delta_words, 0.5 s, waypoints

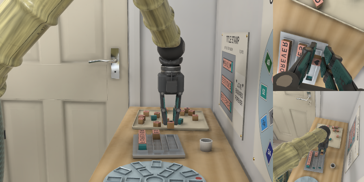R 109 275 982, 0 100 0, 100 0 -2, 21. Camera 1150, 0 18 98, 100 1 0

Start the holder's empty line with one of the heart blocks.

R left 1 down 1 near 6 tipnear 1 ccw 1 close 4
